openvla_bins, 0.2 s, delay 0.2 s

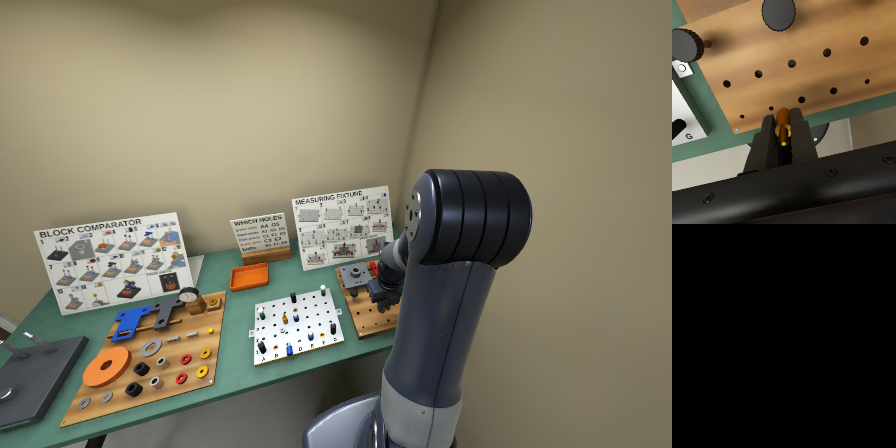R 149 258 698, 1 79 61, 97 -16 20, 15. Base. Camera 706, 0 -79 -61

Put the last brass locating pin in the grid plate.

91 131 126 128 128 128 0 128 128 128
